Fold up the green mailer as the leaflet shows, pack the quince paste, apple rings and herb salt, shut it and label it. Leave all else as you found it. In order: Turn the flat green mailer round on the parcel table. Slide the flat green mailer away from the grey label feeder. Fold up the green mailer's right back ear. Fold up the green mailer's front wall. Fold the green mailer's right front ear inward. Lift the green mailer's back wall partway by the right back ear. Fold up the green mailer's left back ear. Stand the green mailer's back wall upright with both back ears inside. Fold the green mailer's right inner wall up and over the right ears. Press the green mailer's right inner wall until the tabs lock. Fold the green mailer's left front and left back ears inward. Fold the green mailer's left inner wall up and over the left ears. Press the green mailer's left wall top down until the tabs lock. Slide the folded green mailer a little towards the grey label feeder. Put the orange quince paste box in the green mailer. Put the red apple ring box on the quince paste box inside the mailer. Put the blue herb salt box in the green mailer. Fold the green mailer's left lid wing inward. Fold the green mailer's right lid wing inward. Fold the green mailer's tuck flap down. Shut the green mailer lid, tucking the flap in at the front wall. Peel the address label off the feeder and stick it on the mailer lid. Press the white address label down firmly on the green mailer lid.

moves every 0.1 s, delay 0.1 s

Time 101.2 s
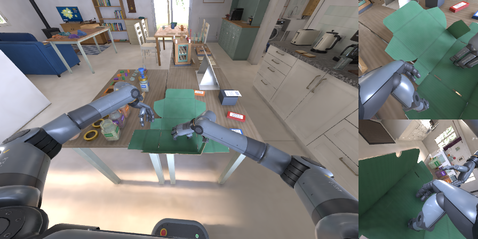C545 R506647355496596526400496502060t517508623i527585625m506585625r484585621e594594282 L452631371509586450465456418061t516492624i527415625m506415625r484414621e401574294 E504545

R502517500 L485504514495487504500
Rt501501501
Rt501502501i500502501 L500502503
L500502503
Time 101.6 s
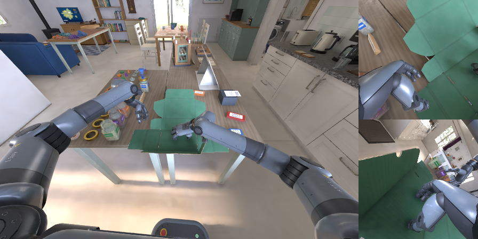C545 R506647356496596527400495502061t516507623i527584624m506585625r484585621e593594283 L445632377516582445486447416061t516492624i527415625m506415625r484414621e405573298 E504545

Ri500503501
hold
Rt502502501
Rt502502501 L500503504499500500500
Ri500504500 L500504506
